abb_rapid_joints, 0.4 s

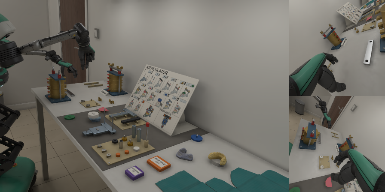R joints 126 40 -92 63 130 -85 -51, 605 -179 263, 0 1 -100, 20 98 1, 32, tips 15 23 125, 24 70 126, 6 70 125, -10 40 66, -22 39 59. L joints 123 106 -110 129 81 -41 8, 478 335 79, 22 -11 -97, -92 31 -24, 75, tips 15 -3 124, 24 -93 126, 6 -94 125, -10 -40 66, -22 -39 60. Torso joints 155. Base. Camera 650 -1449 513, 22 93 -31, 98 -21 6
T_ROB_R: MoveAbsJ [125.6,40.2,-92.0,63.0,129.7,-85.0,-50.9], vmax, fine, tool0;
T_ROB_R: g_MoveTo 32.5;
T_ROB_R: Set_thumb [14.6,22.9,124.8];
T_ROB_R: Set_index [24.1,70.5,125.7];
T_ROB_R: Set_middle [6.0,70.4,125.4];
T_ROB_R: Set_ring [-9.8,39.9,66.2];
T_ROB_R: Set_little [-21.6,38.9,59.5];
T_ROB_L: MoveAbsJ [122.8,105.8,-110.2,129.1,80.5,-40.6,7.6], vmax, fine, tool0;
T_ROB_L: g_MoveTo 75.3;
T_ROB_L: Set_thumb [15.4,-3.3,124.5];
T_ROB_L: Set_index [23.8,-93.1,125.7];
T_ROB_L: Set_middle [6.1,-94.1,125.2];
T_ROB_L: Set_ring [-9.9,-39.8,65.8];
T_ROB_L: Set_little [-21.6,-38.6,59.7];
Set_torso [155.1];
Set_base [0.0,0.0,0.0];

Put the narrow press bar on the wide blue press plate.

T_ROB_R: Set_thumb [14.6,22.6,124.8];
T_ROB_R: Set_index [24.1,70.5,125.6];
T_ROB_R: Set_ring [-9.9,40.0,65.9];
T_ROB_R: Set_little [-21.4,38.9,59.5];
T_ROB_L: MoveAbsJ [123.1,98.1,-105.7,135.3,70.0,-52.2,40.3], vmax, fine, tool0;
T_ROB_L: g_MoveTo 47.6;
T_ROB_L: Set_thumb [15.4,-15.4,124.5];
T_ROB_L: Set_index [23.8,-79.0,125.6];
T_ROB_L: Set_middle [6.1,-78.5,125.2];
T_ROB_L: Set_ring [-10.0,-39.9,65.8];
T_ROB_L: Set_little [-22.2,-38.6,59.9];
Set_base [0.0,-0.1,0.0];
